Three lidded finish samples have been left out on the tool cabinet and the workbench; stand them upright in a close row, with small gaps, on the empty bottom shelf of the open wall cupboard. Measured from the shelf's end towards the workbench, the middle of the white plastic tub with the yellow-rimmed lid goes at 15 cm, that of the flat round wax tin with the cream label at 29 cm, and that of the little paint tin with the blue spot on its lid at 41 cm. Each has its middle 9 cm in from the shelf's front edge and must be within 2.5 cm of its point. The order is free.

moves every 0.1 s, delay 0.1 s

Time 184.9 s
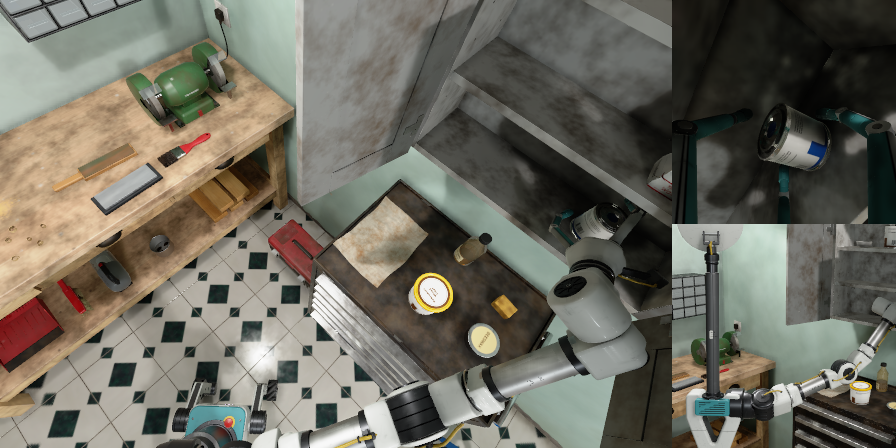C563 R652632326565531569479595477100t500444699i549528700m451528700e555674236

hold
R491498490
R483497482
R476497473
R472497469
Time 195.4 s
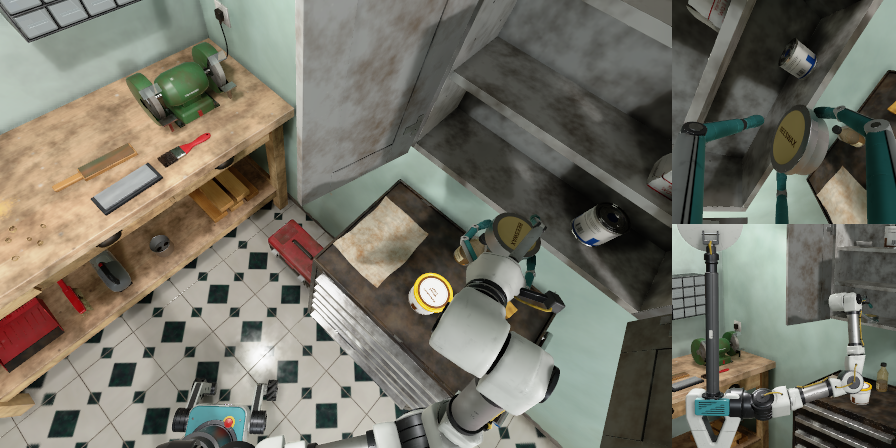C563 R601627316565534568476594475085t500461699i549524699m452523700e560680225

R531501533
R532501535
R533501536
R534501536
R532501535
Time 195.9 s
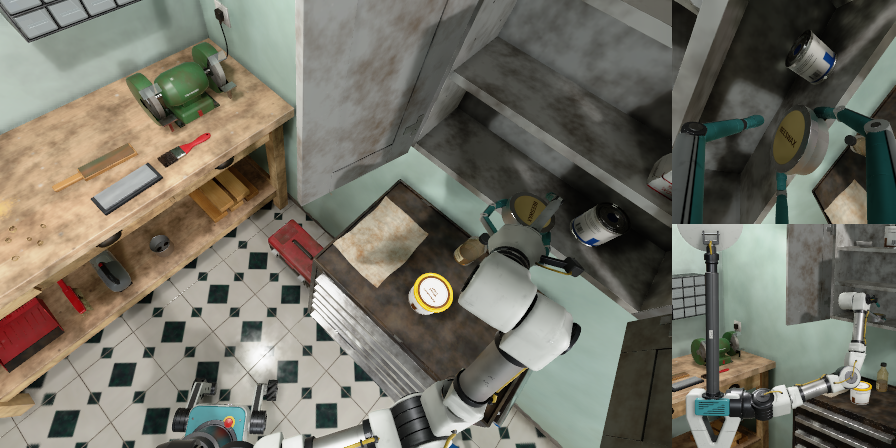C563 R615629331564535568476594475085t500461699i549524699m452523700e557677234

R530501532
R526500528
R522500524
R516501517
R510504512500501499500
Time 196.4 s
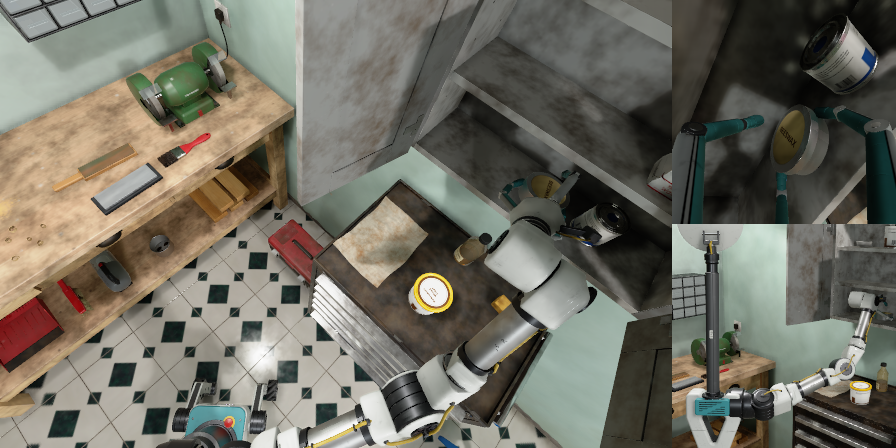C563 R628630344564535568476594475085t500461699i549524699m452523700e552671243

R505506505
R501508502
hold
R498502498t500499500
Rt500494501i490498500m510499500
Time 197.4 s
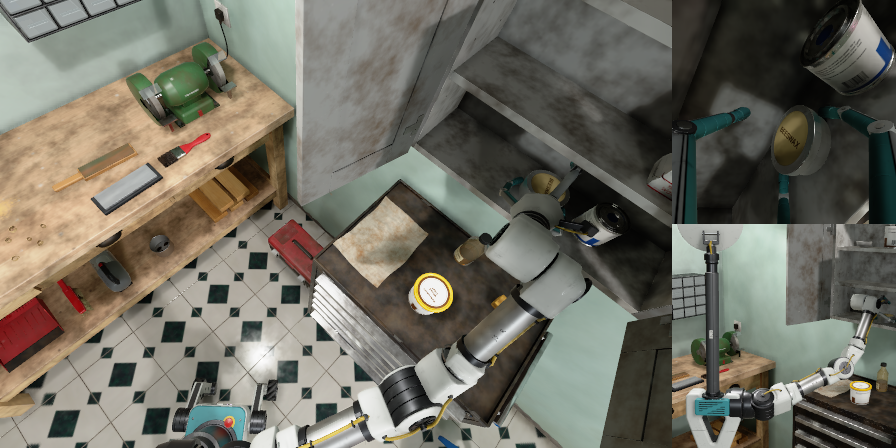C563 R631633346565534568477594475114t500437700i555532700m445532700e552673243

Rt500499500
Ri500499500
hold
hold
Ri499500500
hold
R498498497
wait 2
R498498498
hold
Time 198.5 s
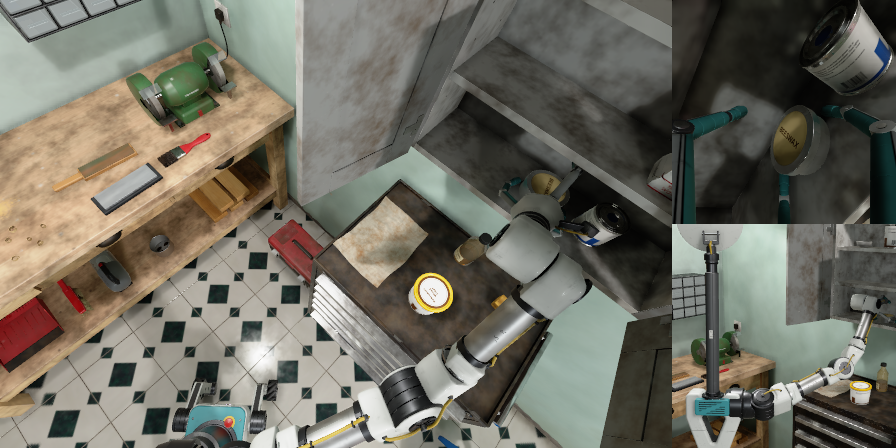C563 R631633346565534568476594475116t500436700i556532700m444533700e552673243

hold
R491497491
R483497483
R475496474
R471496470
R469496468
R468497467
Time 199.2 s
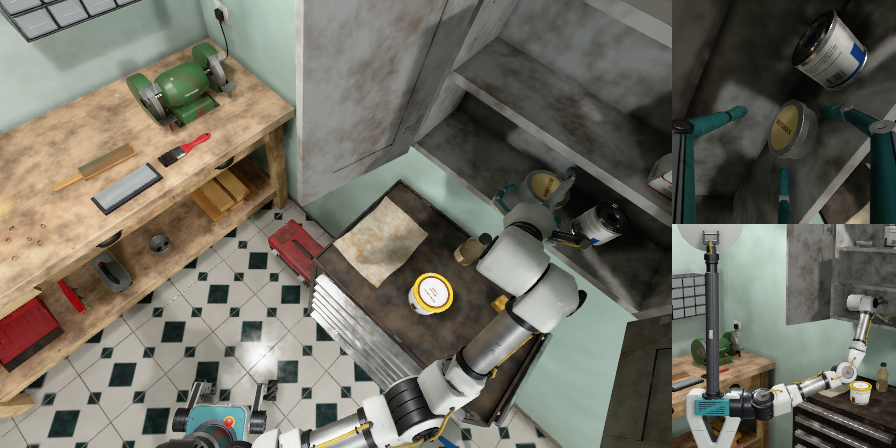C563 R623632338566534567477594475116t500436700i556532700m444533700e556678235

R465497462
R460498458
R456502454500499500500
R456509453t500496500i503502500m497501500
R461523456501498500500t500491500i508504500m492504500
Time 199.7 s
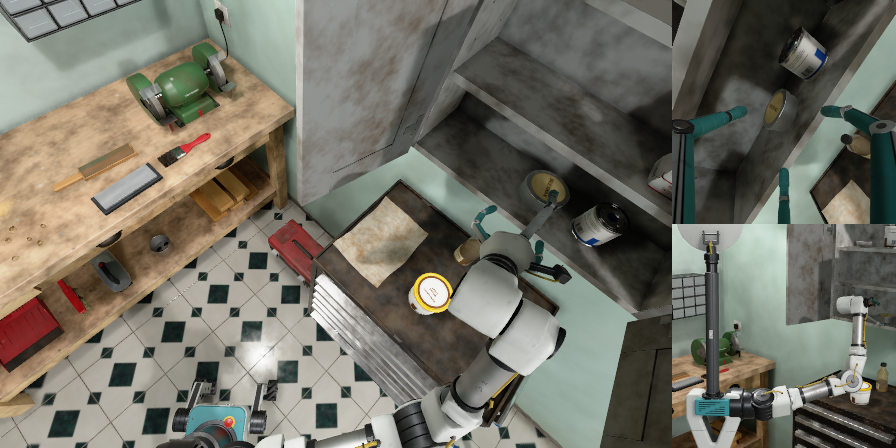C563 R607633322565533568477594476117t500436700i556532700m444533700e561684223

R467538462501497500500t500489500i510506500m491505500
R474551469502496499500
R479558475502496499500e504534429
R482561478502496498500
R482562479502495499500
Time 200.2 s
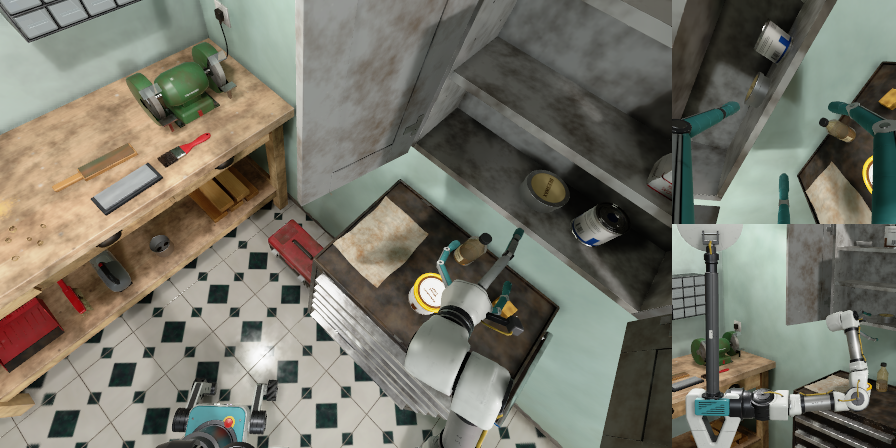C563 R595651308564530571480596478139t500424700i566538700m435538700e563697197

R483563479502495499500
R482562478502495499500e483529433
R483562479502495498500
R482562480503495498500
R483563479503495498500
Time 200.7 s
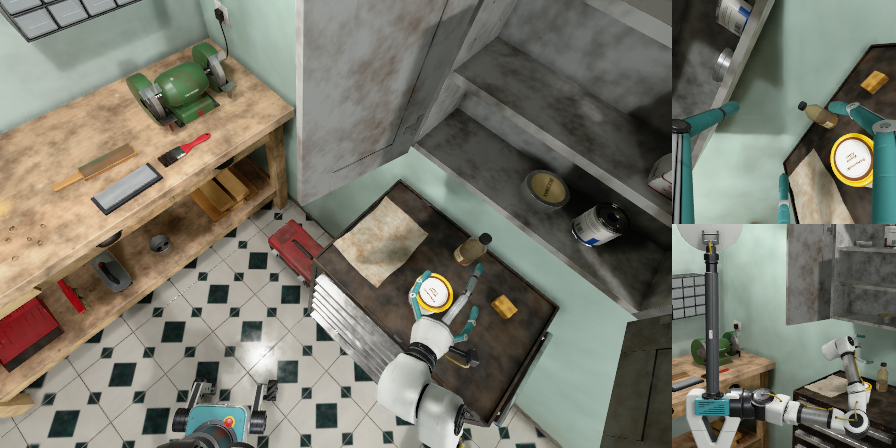C563 R587678300560525576485597481139t500424700i566538700m434538700e555709168

R483562479503495499500e468530445
R483561480502496499500
R484560482502496499500
R488557487502497498500
R493552493501497499500e475524476
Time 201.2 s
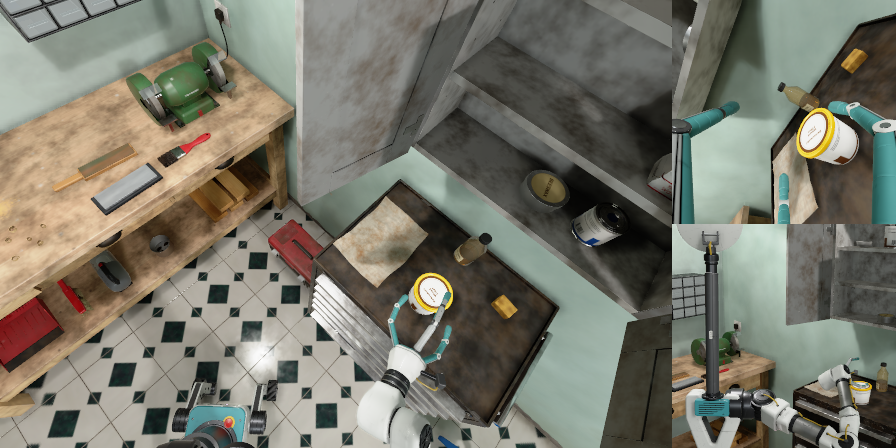C563 R581704292556520580488598484139t500424700i566538700m434538700e541721148

R499545501e485520489
R503538507e494515498
R504529507e498509501
R503520506e500505502
R501510503500500500500e500502501
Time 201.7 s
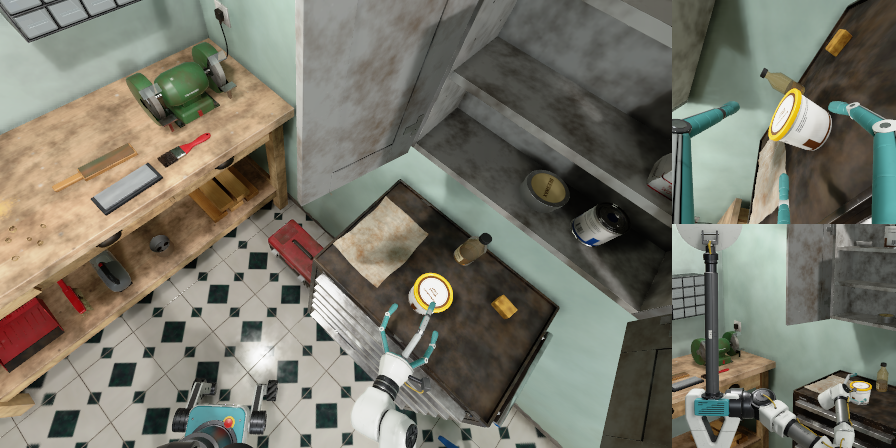C563 R581722293555519582489598484139t500424700i566538700m434538700e538728146

hold
hold
R499499500
hold
hold
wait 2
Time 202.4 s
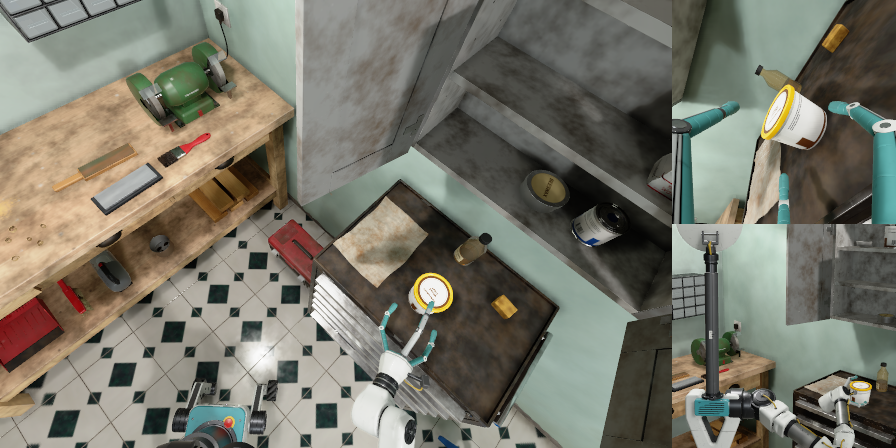C563 R581724293555519582489598484139t500424700i566538700m434538700e538728146

R499499500
R500499501
hold
R499498500
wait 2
R503503506
R508507512
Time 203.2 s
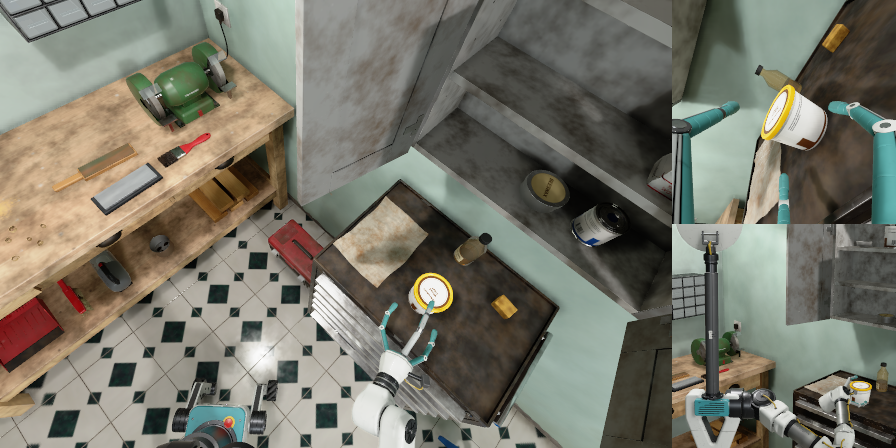C563 R582724294555519582489598484139t500424700i566538700m434538700e538728147

R513511519
R515511522
R514510521
R513508520
R512506519
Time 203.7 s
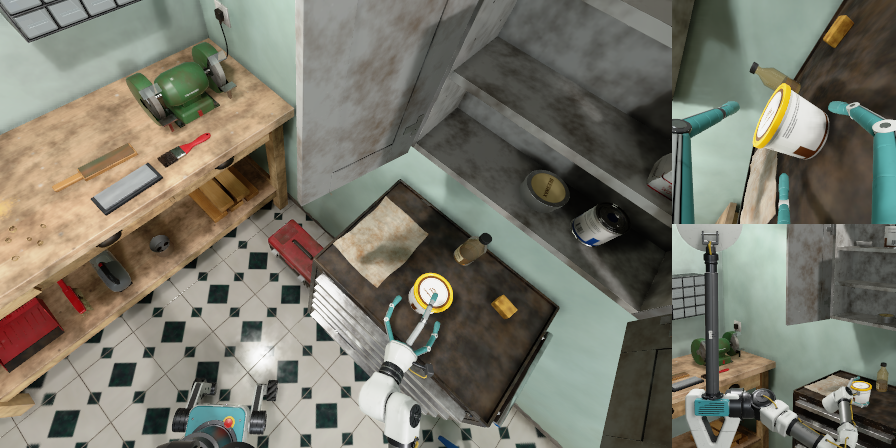C563 R588729302555519582489598484139t500424700i566538700m434538700e544729155

R511504518
R509503516
R508502513
hold
R502500503
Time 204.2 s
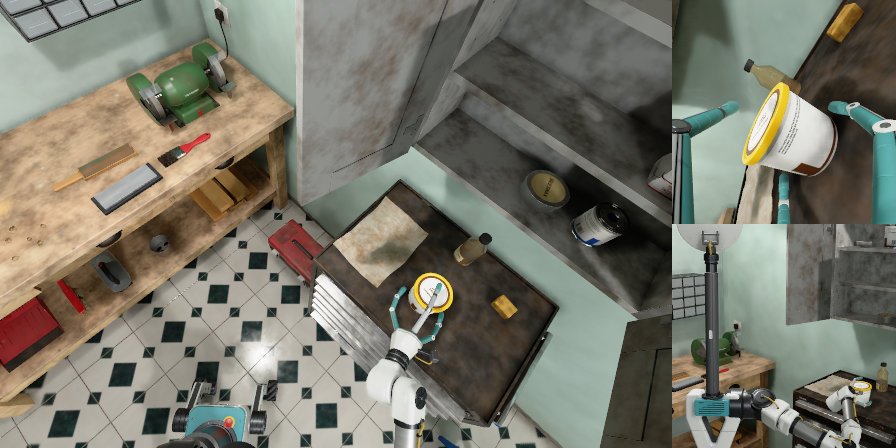C563 R592731309555519582489598484139t500424700i566538700m434538700e548728161

hold
hold
hold
R500498500500501499500t500505500i496497500m504498500
R500498501t500510500i491495500m508495500
R500498502t500511500i490494500m509495500
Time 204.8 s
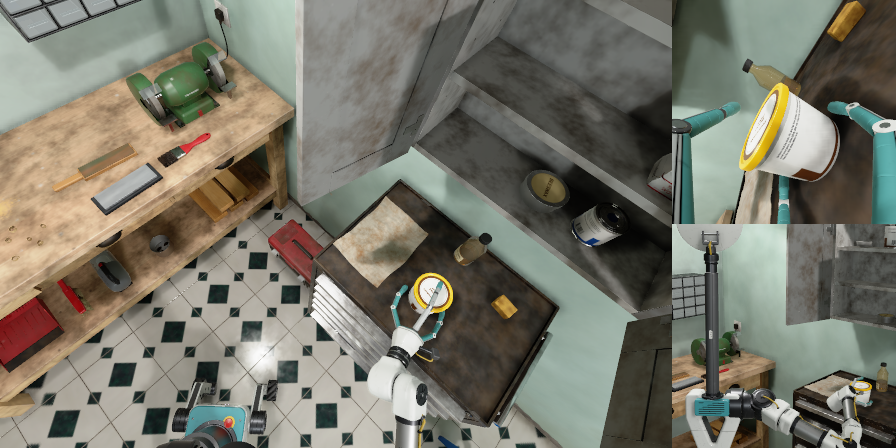C563 R593732310555519581490598484129t500429700i562536700m439535700e548728162

Rt500511500i490494500m509495500
Rt500511500i490494500m509495500
Rt500511500i501500500m509495500
Rt500511500m499501500
Rt500512500
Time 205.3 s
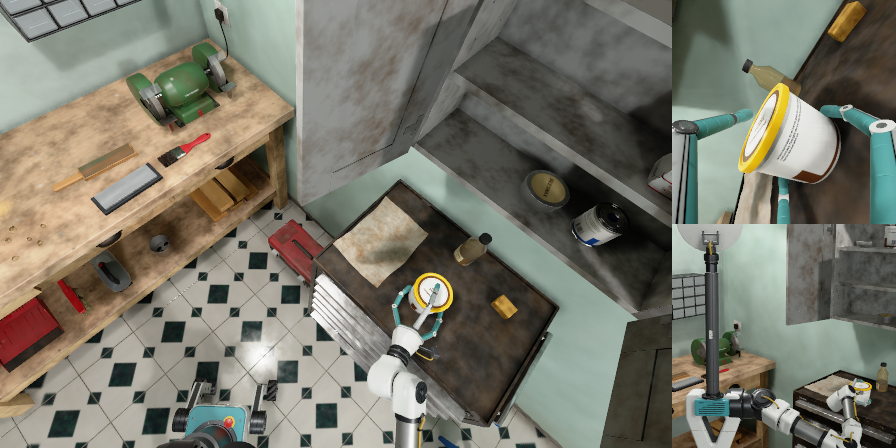C563 R593732310555519581490598484107t500448700i557532700m446531700e548728162

Rt500512500
Rt500501500i496499500m503498500
Rt500506499i487493501m513493500
R499498499t500514497i477487499m523487498
R499488499t500521496i471484498m529484497
R498476499
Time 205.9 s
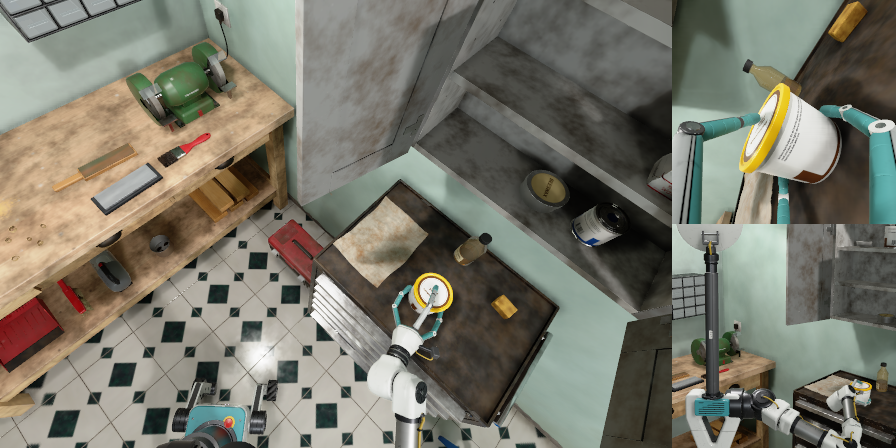C563 R593731310556519581490598484098t500457699i555531700m447530700e549728162

R497462500t500517497i471483498m529484497
R495448501t500512498i470477497m530478497
R490440505501501500500t500510498i469476497e512486518
R486436509501502500500t500511498i469477497
R482433513501503500500i469478497
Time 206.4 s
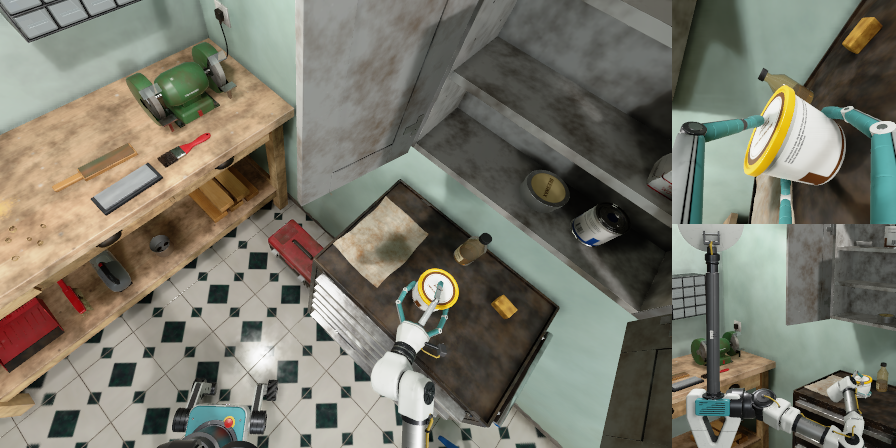C563 R593715312556520581489598484097t500461698i555534700m448533699e553722167

R480431515500503499500i469479497m529479497
R479431516500504499500
R479431516500504499500e518474545
R480431516501504500500m530479497e515474549
R480431515501504500500
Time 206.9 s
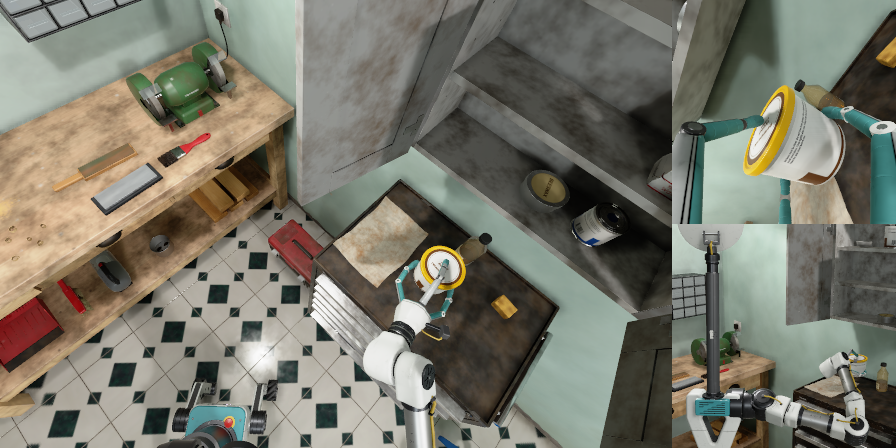C563 R585688319560520578488598484097t500462698i555534700m448533699e561710186

R480431515i470478497
R480431515501503499500
R481430515501503499500
R482430516501504499500i470479497
R483431516500504499500
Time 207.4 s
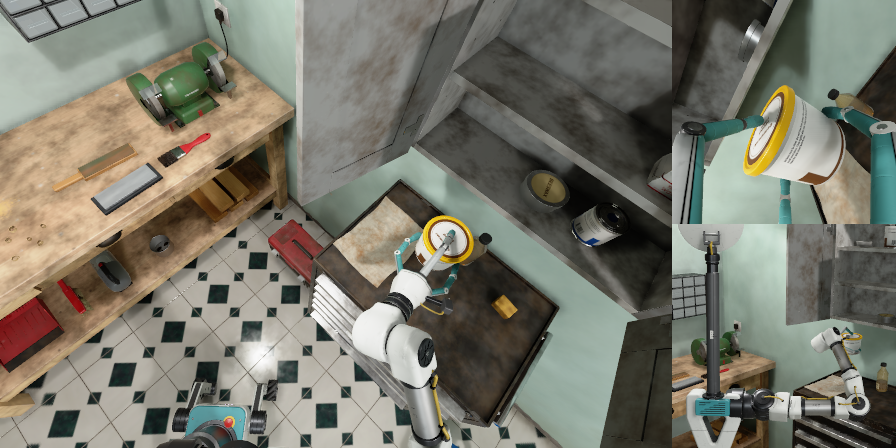C563 R579660326563519575488598485097t500461698i555534699m448533699e563694208

R484432516m530480497
R486436515500503500500e489461539
R487441513501503500500
R489449510
R491457508501502499500
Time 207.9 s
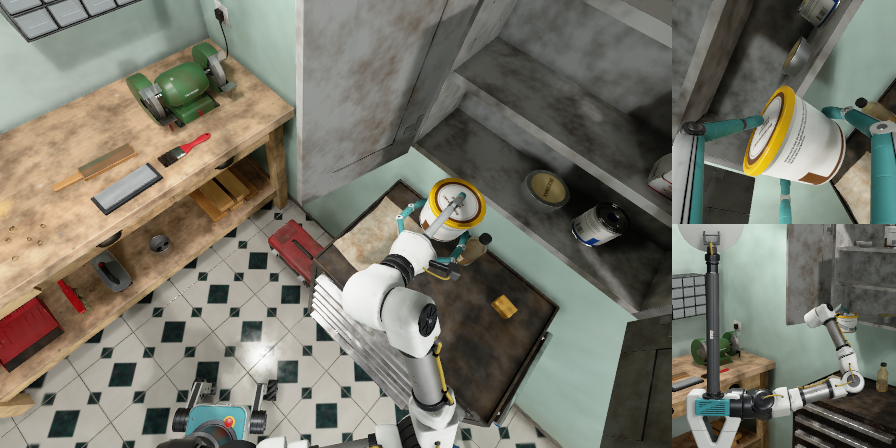C563 R574634333567520572487598485097t500462698i555534699m448533699e559677225

R493466506
R494474504
R495483502t500511499
hold
hold
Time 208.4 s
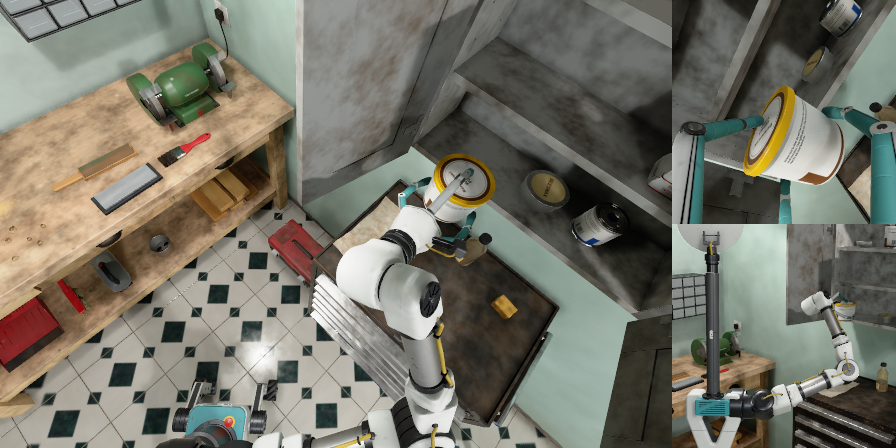C563 R572624336568519571487598486097t500461698i555534699m448533699e556671231

Rt500512498
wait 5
Ri470480497
R500496500
R507496507t500511498
R515497516
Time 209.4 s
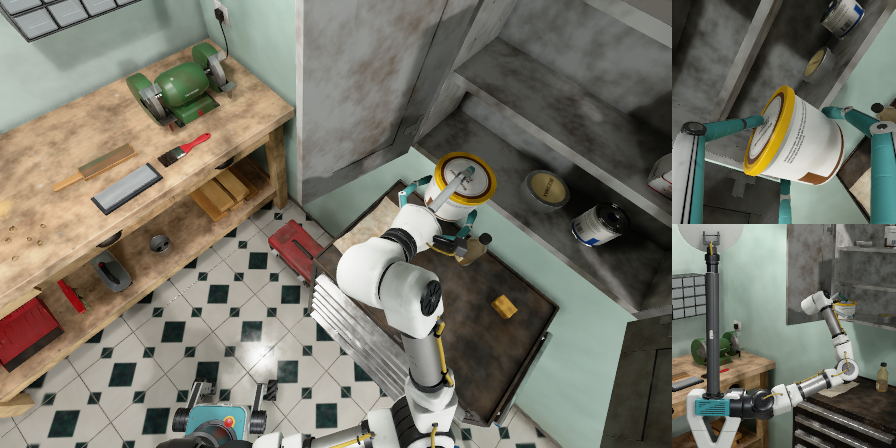C563 R573623337568519571487598486097t500461698i555534699m448533699e556671231

R524497526
R530497532
R534497535
R535497536e493494516
R535497537
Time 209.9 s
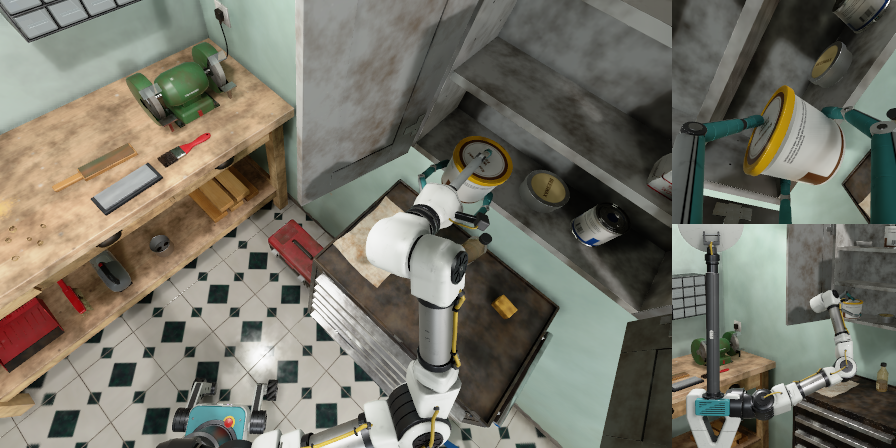C563 R587624351568520571487598486097t500461698i555534699m448533699e554670236

R534497536
R531497533
R528497530
R522496524
R516497518
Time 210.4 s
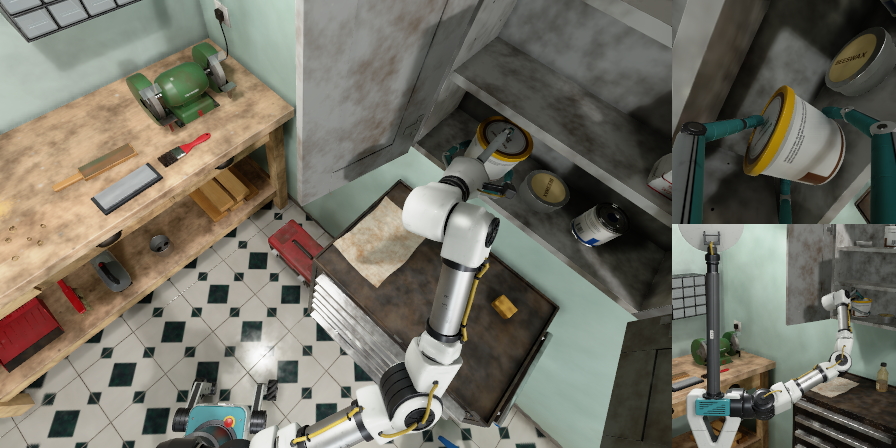C563 R602625366568520571487598486097t500461698i555534699m448533699e549667245

R510500511t500511499
R505504505
R501507501
R498506499t500511498
hold
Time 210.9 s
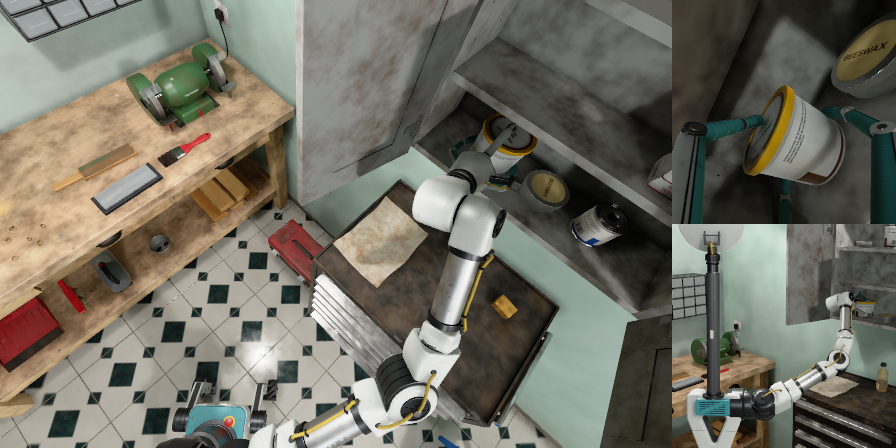C563 R605628370568519571487598486097t500461699i555534699m448533699e548668247

Rt500507499i482488499m518488499
Rt500502500i497499500m503498500
Rt500499500i501501500m499501500
Rm499500500
Rt500498500i501500500m499500500
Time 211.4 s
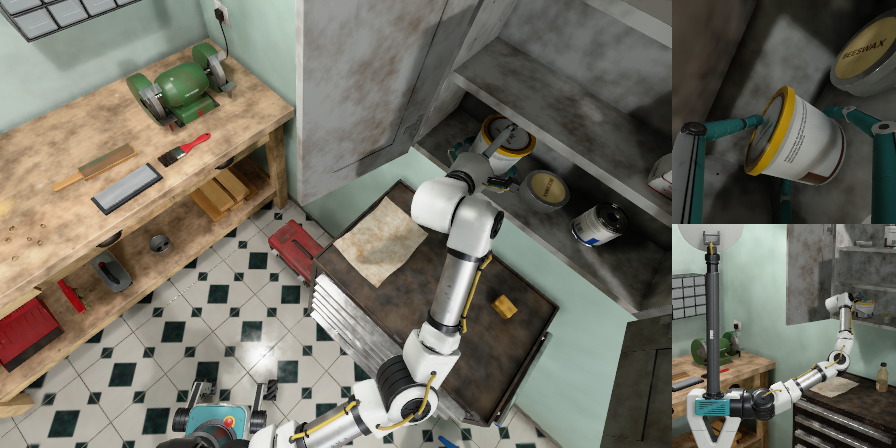C563 R605628370568518571487598487102t500460699i557536699m446534699e549668246

Rt500497500i501500500m498501500
Rt500489500i506503500m494503500
R499500498t500479500i511505500m489504500
R499500498t500475500i512506500m487505500
Ri507502500m493503500
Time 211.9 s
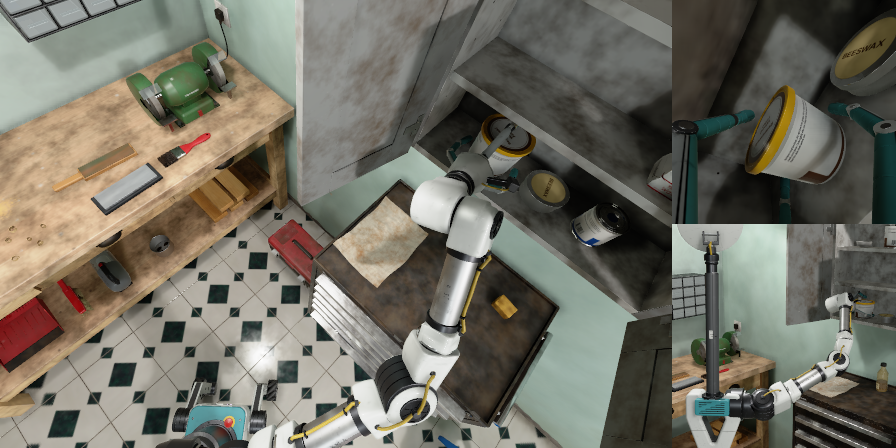C563 R605628370568519571487598486133t500437699i568541699m434539700e549668246

Ri501500500m499500500
Ri498498500m502498500
Ri497498500m503498500
Ri496498500m503498500
Ri496498500m504498500
Ri496498500m504498500
Ri496498500m503498500
Ri496498500
Ri497498500
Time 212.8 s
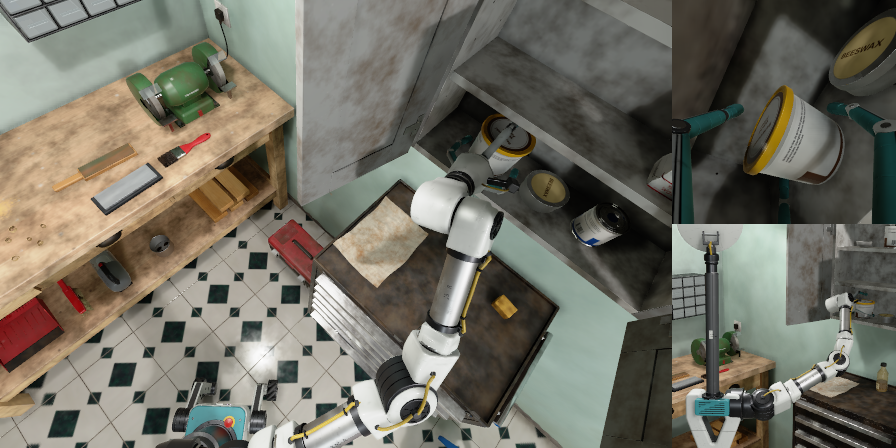C563 R605628370568519571487598486128t500430699i561536699m439535699e549668246

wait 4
R498497498
hold
hold
R498498498
hold
hold
R490498490
R482498482
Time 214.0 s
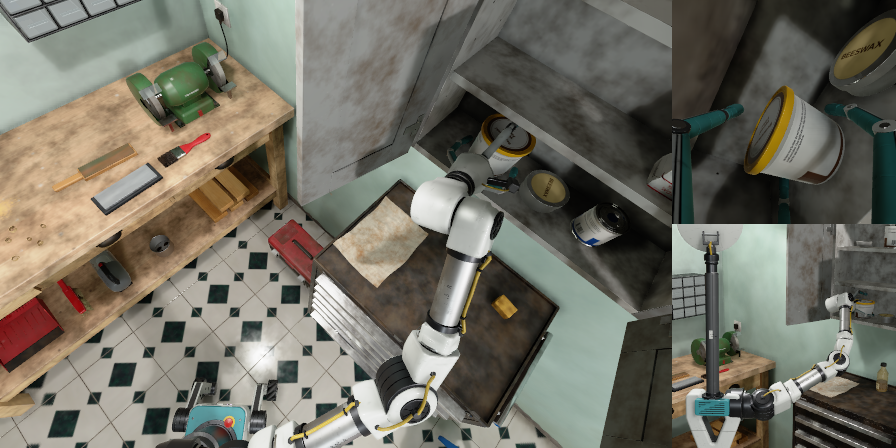C563 R604628369568519571487598486128t500430699i561535699m439535699e549668246

R475497474
R472496469
R469496468
R467495466
R463493462e509503479
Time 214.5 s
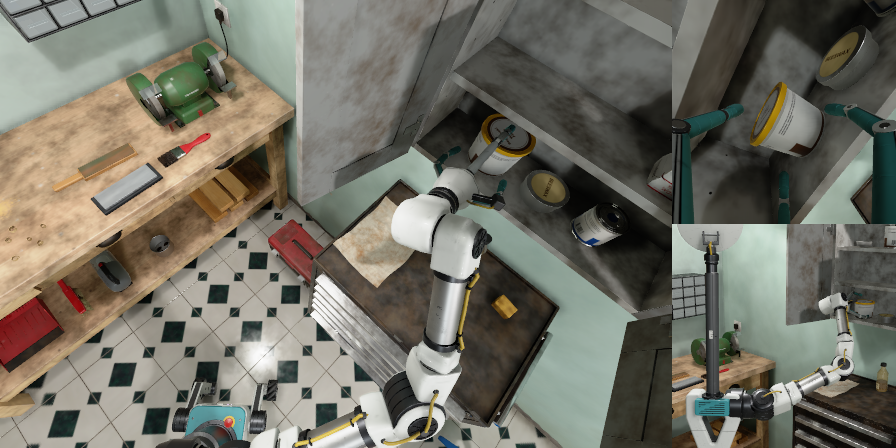C563 R593627358568518571488598487128t500430699i561535699m439535699e553672238

R460491458e508502480
R459490456
R461490458
R466492465
R471492470
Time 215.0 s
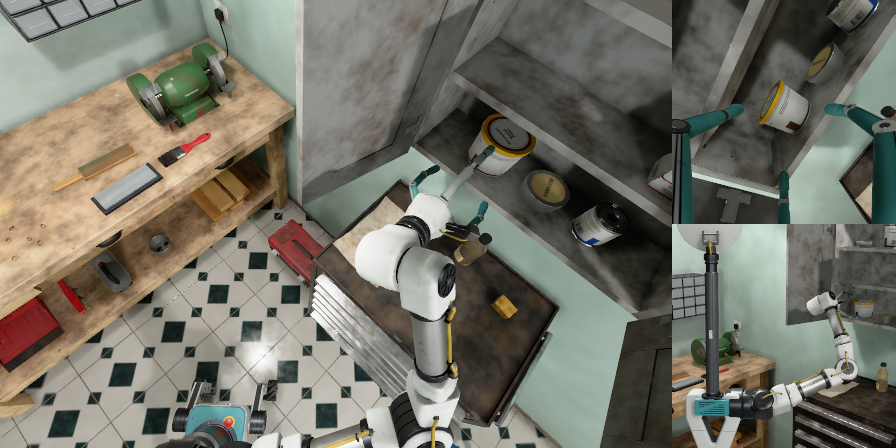C563 R577624341568518571488598487128t500430699i561535699m439535699e556672231

R477494476
R483495482
R490496489
hold
hold
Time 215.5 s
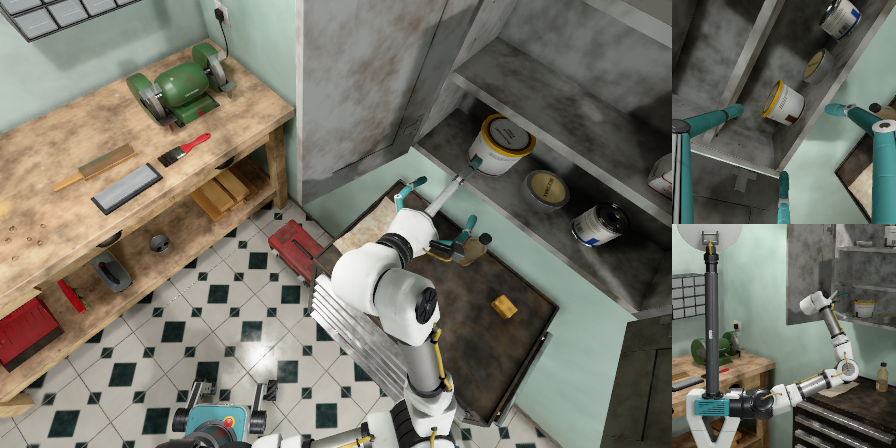C563 R570623334568519571487598486128t500430699i561535699m439535699e556671230

hold
hold
hold
hold
hold
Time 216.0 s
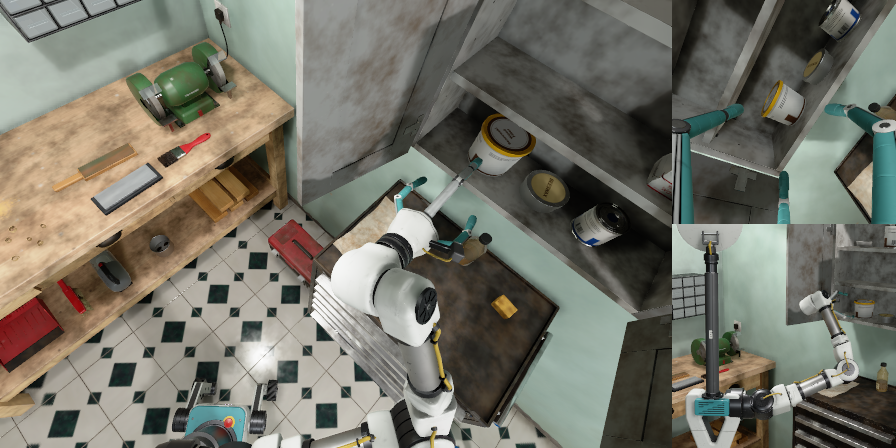C563 R570623334568519571487598486128t500430699i561535699m439535699e556671230

hold
hold
hold
hold
hold
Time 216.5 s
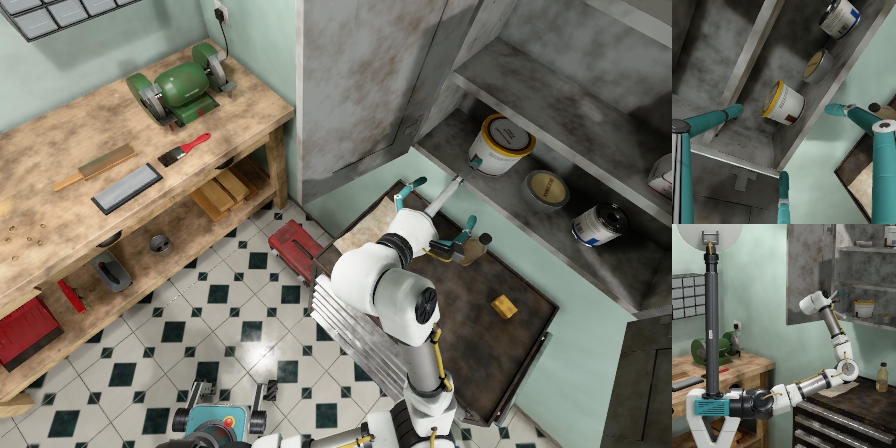C563 R570623334568519571487598486128t500430699i561535699m439535699e556671230

done
